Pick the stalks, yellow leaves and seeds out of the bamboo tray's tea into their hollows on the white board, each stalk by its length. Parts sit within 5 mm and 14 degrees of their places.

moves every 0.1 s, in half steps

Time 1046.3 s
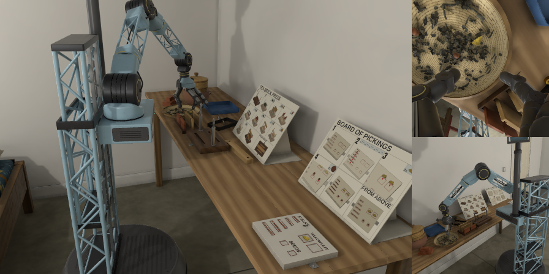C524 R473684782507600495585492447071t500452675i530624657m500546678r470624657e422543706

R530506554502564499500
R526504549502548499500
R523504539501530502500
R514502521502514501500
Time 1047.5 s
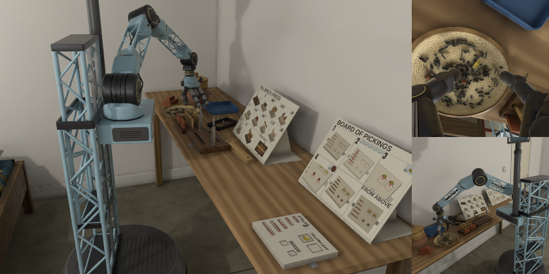C524 R478685792505600494564492424071t500452675i530624657m500546678r470624657e424555713

hold
hold
hold
hold
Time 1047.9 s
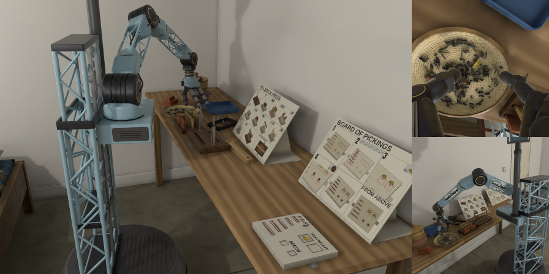C524 R478685792505600494564492424071t500452675i530624657m500546678r470624657e424555713

hold
hold
hold
hold
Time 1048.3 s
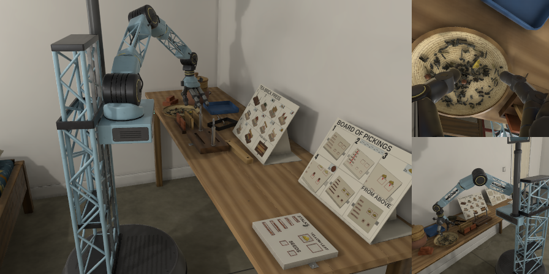C524 R478685792505600494564492424071t500452675i530624657m500546678r470624657e424555713

hold
hold
hold
hold
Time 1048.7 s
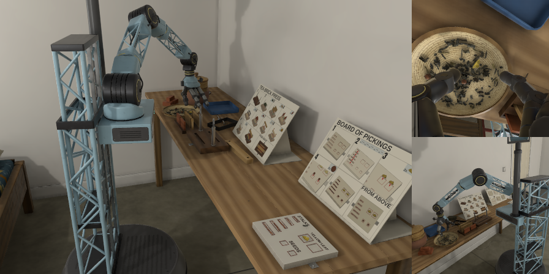C524 R478685792505600494564492424071t500452675i530624657m500546678r470624657e424555713

hold
R506504492492500494500
R512510484484500488500
R514514482481498484500
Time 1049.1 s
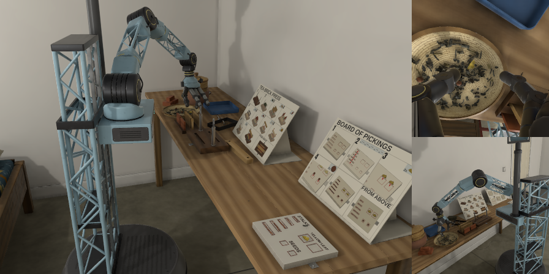C524 R480686790510599487564484425071t500452675i530624657m500546678r470624657e421557714

R514514482483498484500
R509514489489500489500
R503518495
R500518500
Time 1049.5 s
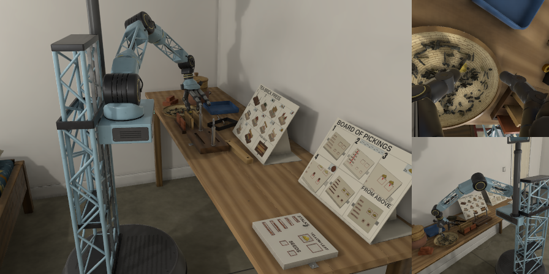C524 R482689788516597481563475426071t500452675i530624657m500546678r470624657e418563717

R499514498
R501508496
R506504492
R508500492
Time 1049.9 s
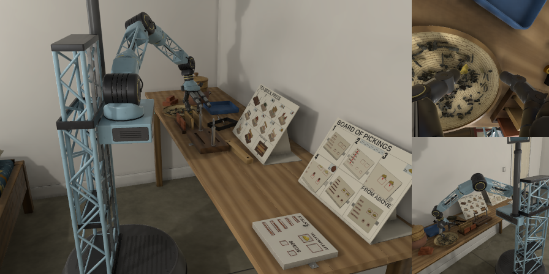C524 R482691787516597481563475426071t500452675i530624657m500546678r470624657e418564718

R508500492
R506498492
R507498490
R507498490
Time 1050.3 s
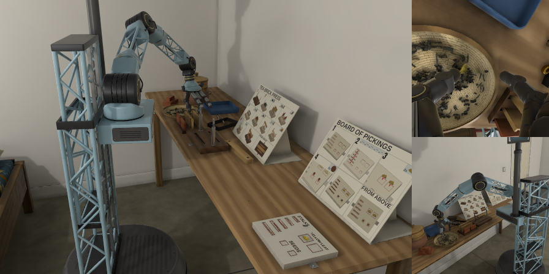C524 R484691785516597481563475426071t500452675i530624657m500546678r470624657e419563717

R506498492
R503490497
R500480500
R495474505503500503500
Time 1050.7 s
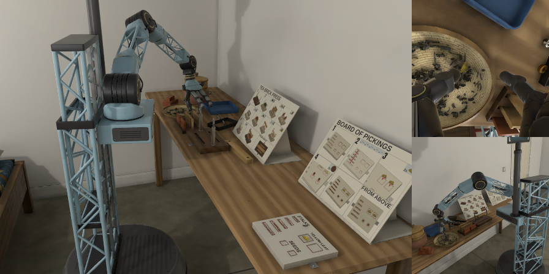C524 R484688785516597481563475426071t500452675i530624657m500546678r470624657e419561716

R491476511506500507500
R484484519511500511500
R480490524516500514500
R480492524516500514500
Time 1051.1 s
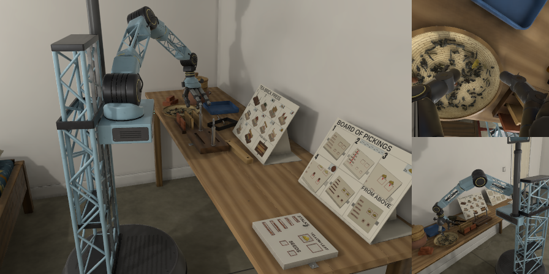C524 R481685789508599490564487424071t500452675i530624657m500546678r470624657e422557714

R483496519513500509500
R489498513508500506500
hold
hold
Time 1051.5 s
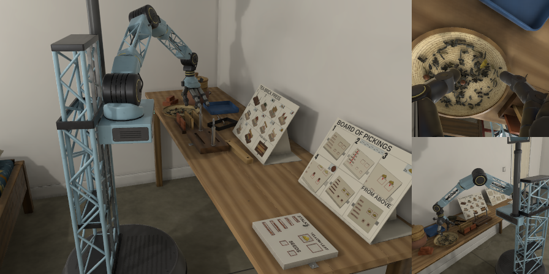C524 R479685792505600494565493424071t500452675i530624657m500546678r470624657e424554713

hold
hold
hold
hold
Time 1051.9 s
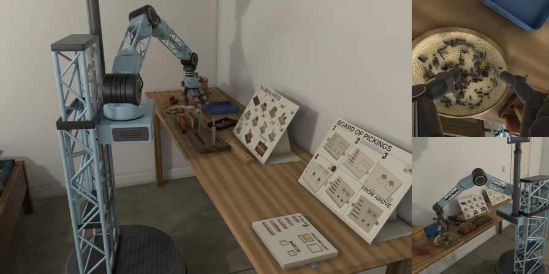C524 R479685792505600494565493424071t500452675i530624657m500546678r470624657e424554713

hold
hold
hold
hold
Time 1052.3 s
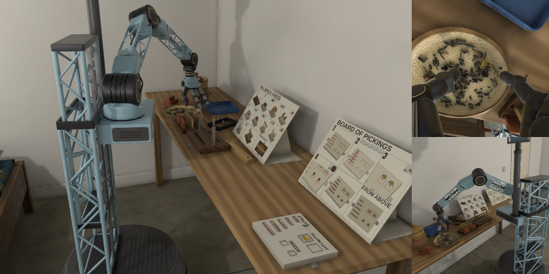C524 R479685792505600494565493424071t500452675i530624657m500546678r470624657e424554713

hold
hold
hold
hold
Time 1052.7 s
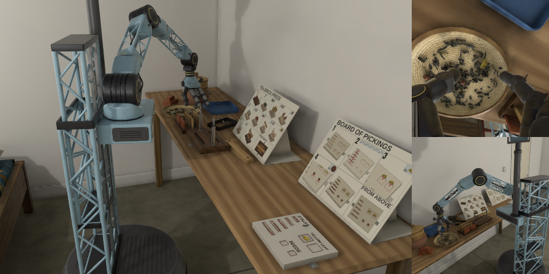C524 R479685792505600494565493424071t500452675i530624657m500546678r470624657e424554713

hold
hold
hold
hold
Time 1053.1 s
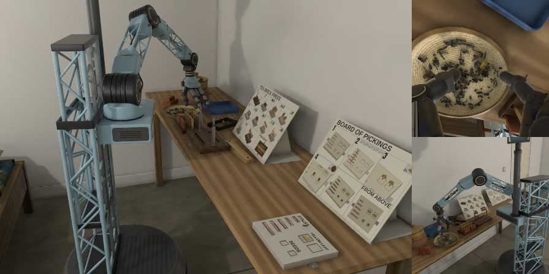C524 R479685792505600494565493424071t500452675i530624657m500546678r470624657e424554713

hold
hold
hold
R502498491500476500500t500501499m500500499
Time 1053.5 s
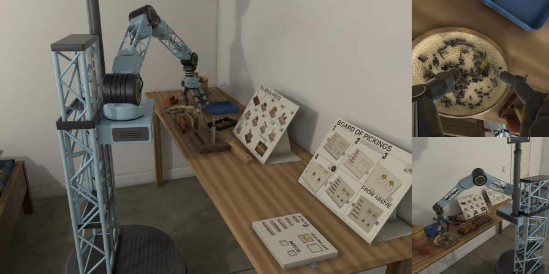C524 R479685792505600494566493425071t500452675i530624657m500546678r470624657e424554713

R506496484499452498500t500504494m500496494
R507496481499436498500t500507489m500493489
R506496486499432498500t500510485m500491485
R507498488499430498500t500510488m500491489
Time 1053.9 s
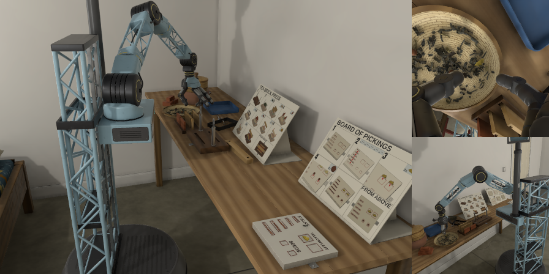C524 R480685789508600497592491462051t500461663i530624657m500536664r470624657e428550710

R505496488499430498500t500508492m500491493
R503496489499430498500m500490498e518476483
R504498491499430498500t500503499m500494499
R504498491501430498500t500503501m500495500
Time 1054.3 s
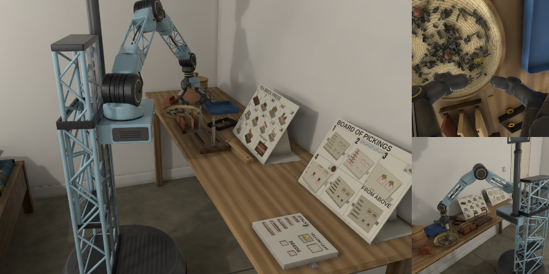C524 R481685787511599501599489512034t500468656i530624657m500526660r470624657e432545706

R507496490501430498500t500505502m500495500
R505496488501430498500t500506501
R504498491501430498500
R505500495502430499500t500504500
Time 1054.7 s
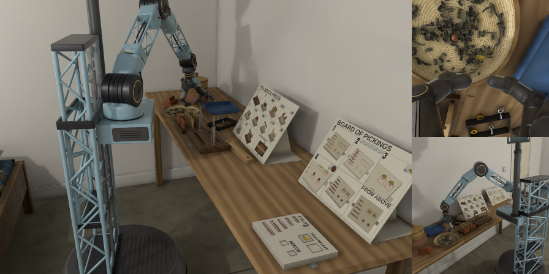C524 R482684785511599507580487559024t500474658i530624657m500522660r470624657e439540701

R506500498502430499500t500499500m500498499
R503500503504430499500t500500499i500497503m500496498r500495504
R500502506504430499500t500501500i500501500m500501500r500501500
R498504509504430501500t500502500m500502501
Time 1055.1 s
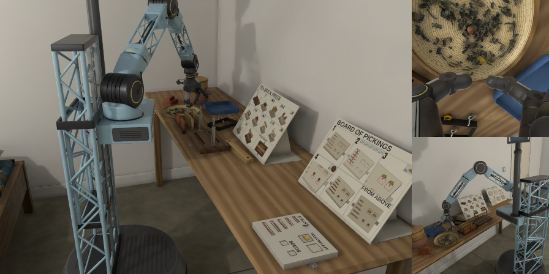C524 R482685786507599513540485590022t500475658i530624657m500520659r470623658e450538697

R499504511502432501500i500501499m500502501
R498504515502438501500
R497504518502450501500
R497502511502470501500
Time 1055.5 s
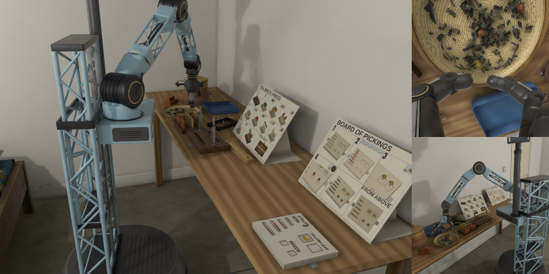C524 R481686789501599516501484599022t500476658i530624657m500521660r470625657e462541694

hold
hold
hold
hold
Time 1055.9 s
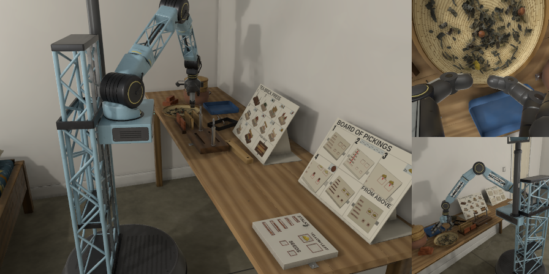C524 R481686789500599516499484599022t500476658i530624657m500521660r470625657e463541694

hold
hold
hold
hold
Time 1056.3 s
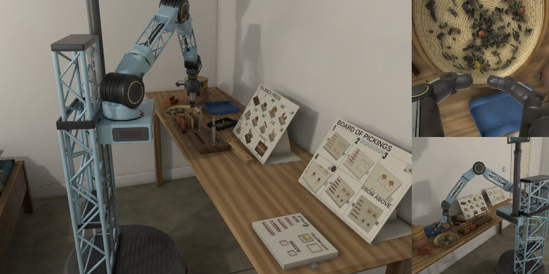C524 R481686789500599516499484599022t500476658i530624657m500521660r470625657e463541694

hold
R500500500
hold
hold
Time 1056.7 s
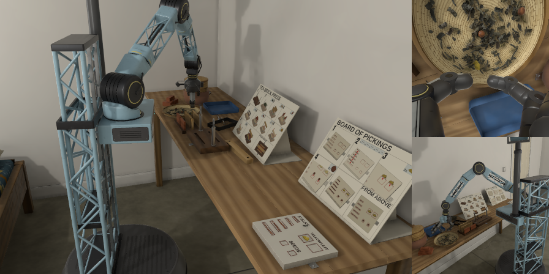C524 R481686789500599516499484599022t500476658i530624657m500521660r470625657e463541694

hold
hold
hold
hold
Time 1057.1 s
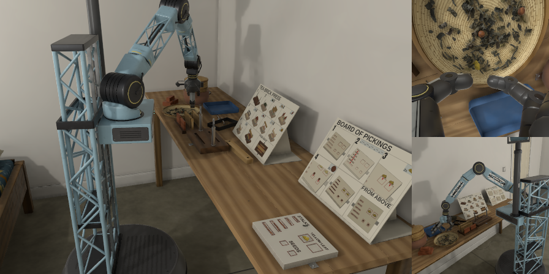C524 R481686789500599516499484599022t500476658i530624657m500521660r470625657e463541694

hold
hold
hold
hold
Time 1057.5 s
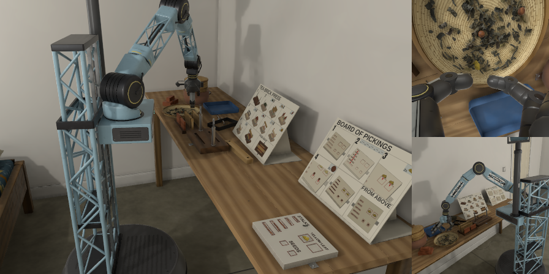C524 R481686789500599516499484599022t500476658i530624657m500521660r470625657e463541694

R498520501500502500500
R496538501
R496550501500502500500
R498542501500502500500
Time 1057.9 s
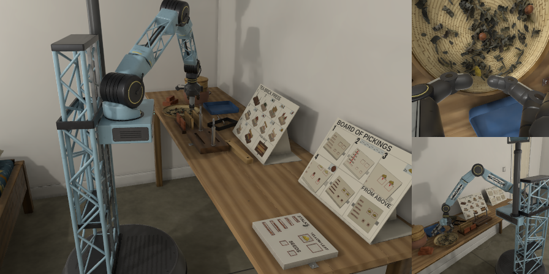C524 R481693790500599516500484599022t500476658i530625657m500521660r470625657e464545696

R499532498
R500522500
R500514500
R499512498
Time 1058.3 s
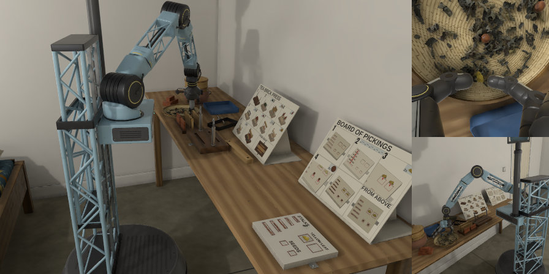C524 R481698790500599516501484599022t500476658i530625657m500521660r470625657e464548699

R500510500
R500508500
hold
Rt500500501
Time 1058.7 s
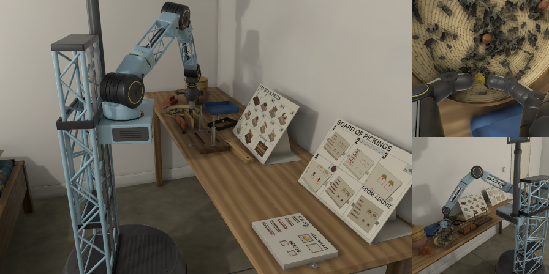C524 R481699790500599516501484599022t500476657i530625657m500521660r470625657e464549699

hold
Rt500500502
hold
Rt500499502
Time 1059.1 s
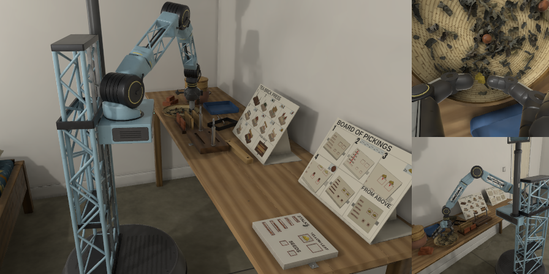C524 R481699790500599516501484599021t500477657i530625657m500521660r470625657e464549699

hold
hold
hold
Rt500498502
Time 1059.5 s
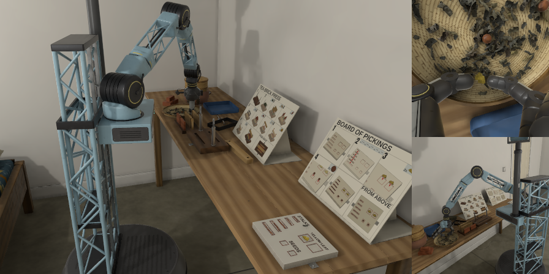C524 R481699790500599516501484599021t500477657i530625657m500521660r470625657e464549699

hold
hold
hold
hold
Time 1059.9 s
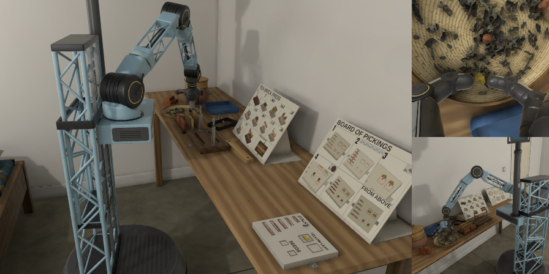C524 R481699790500599516501484599021t500477657i530625657m500521660r470625657e464549699

hold
Rt500497503
hold
hold
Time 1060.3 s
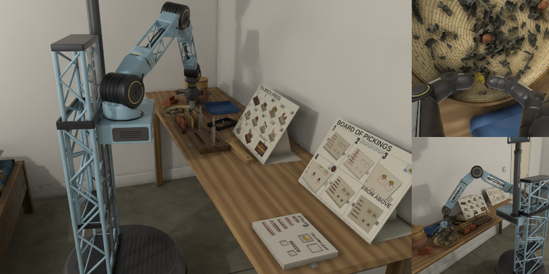C524 R481699790500599516501484599021t500477658i530625657m500521660r470625657e464549699

hold
hold
hold
Rt500497502
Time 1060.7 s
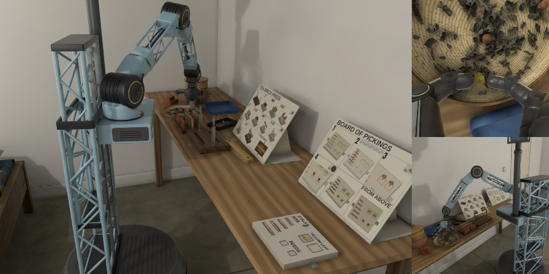C524 R481699790500599516501484599021t500477658i530625657m500521660r470625657e464549699

Rt500501501m500497500
Rt500504500m500495500
Rt500504500
Rt500504500m500495500
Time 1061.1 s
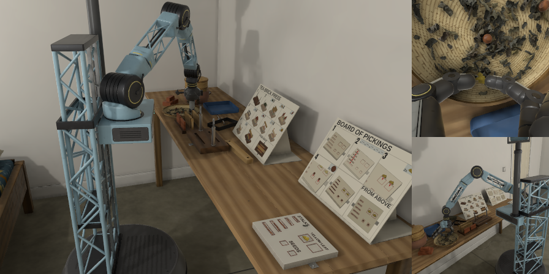C524 R481699790500599516501484599013t500480657i530625657m500517660r470625657e464549699

R500502500t500503500m500496500
Rt500503500
Rt500503500
Rt500499500i500499501m500498499r500499501
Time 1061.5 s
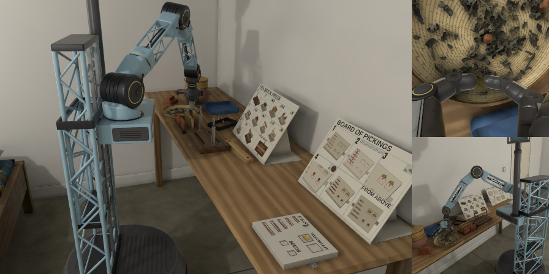C524 R481699790500599516501484599007t500483657i530624657m500514660r470625657e464549699

Rt500499500i500494505m500497499r500494505
Rt500499500i500493506m500497499r500493506
Rt500501500i500492506r500492506
Ri500493506r500492506
